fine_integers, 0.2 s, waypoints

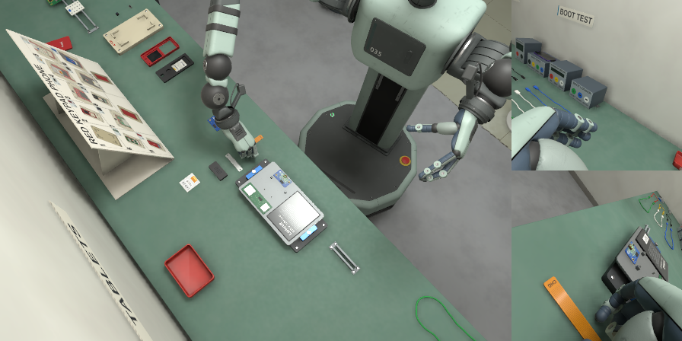R 506 -187 838, 1 -3 -100, 19 98 -3, 12, tips 14 23 91, 14 57 91, 6 37 62, -9 34 55. L 417 193 1158, 59 -64 -48, -69 -72 11, 81, tips 13 10 103, 18 -89 104, 3 -89 105, -11 -90 102. Base. Camera 884 181 1911, -30 -26 -92, -62 79 -2
50599,-18651,83839,2907,31113,-423,1201,1441,2255,9058,1419,5750,9134,551,3683,6162,-855,3369,5512,41690,19298,115849,22215,-8102,12397,8060,1259,1028,10332,1774,-8898,10428,337,-8947,10526,-1057,-9014,10208,0,0,0

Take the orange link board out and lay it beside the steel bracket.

50612,-18653,83974,2847,30478,-442,1129,1388,2223,9057,1402,5681,9139,552,3687,6179,-858,3388,5498,41681,19291,115855,22215,-8103,12402,8060,1259,1026,10332,1774,-8897,10428,337,-8946,10526,-1057,-9014,10208,-21,-14,1
